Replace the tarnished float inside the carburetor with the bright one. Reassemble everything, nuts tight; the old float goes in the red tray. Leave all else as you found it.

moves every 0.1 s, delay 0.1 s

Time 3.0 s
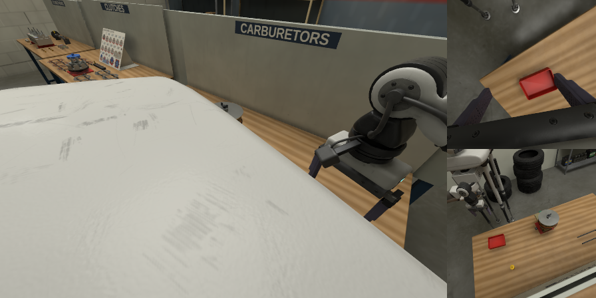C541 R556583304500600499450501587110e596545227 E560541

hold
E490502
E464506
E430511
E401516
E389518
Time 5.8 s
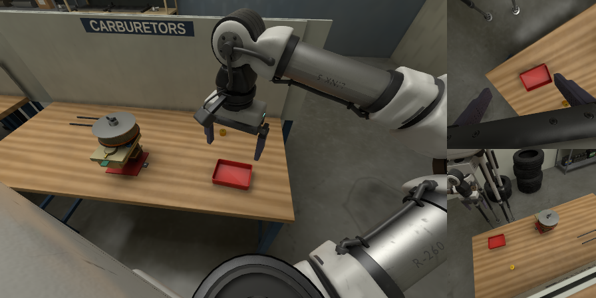C547 R505581326501600500410501544110e581543283 E526547

R500499500
hold
B500503500
B499507500
B498513500
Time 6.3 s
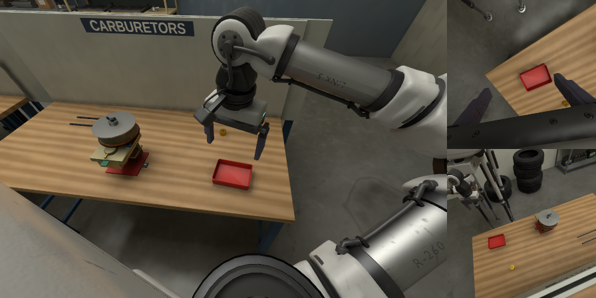C547 R505581326501600500410501544110e580543283 E526547

B498519500
B498525500
B497530500
B496534500
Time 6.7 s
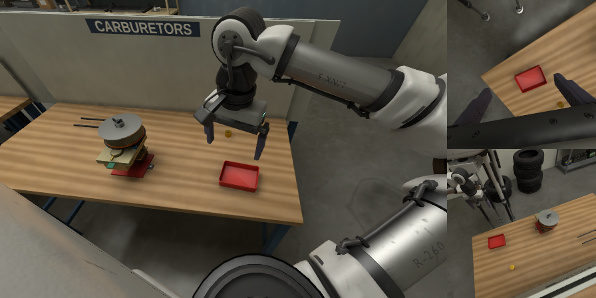C547 R505581326501600500410501544110e582543283 E526547

B496537499
B496540499
B496542500
B495544500
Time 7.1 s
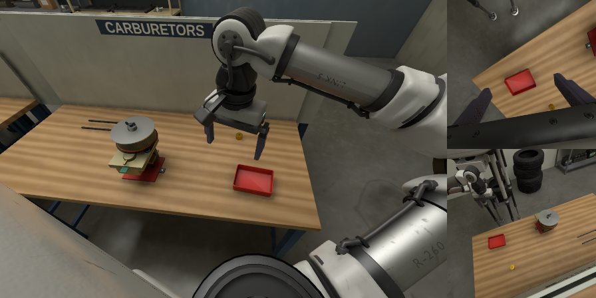C547 R505581326501600500410501544110e580543283 E526547

B495545500
B495545500
B495544500
B495543499
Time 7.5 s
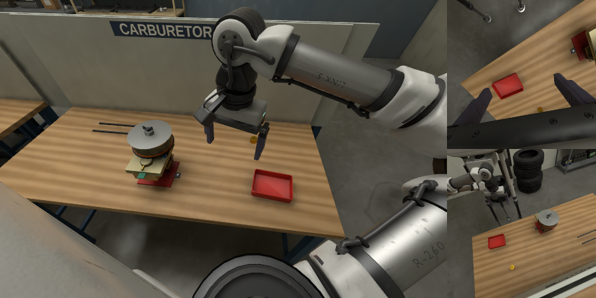C547 R505581326501600500410501544110e581543283 E526547

B496542499
B496539500
B496535500
B497531500
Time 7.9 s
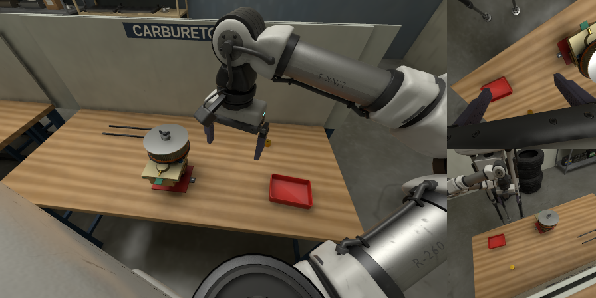C547 R505581326501600500410501544110e581543283 E526547

B497527500
B498522500
B498516500
B499511500
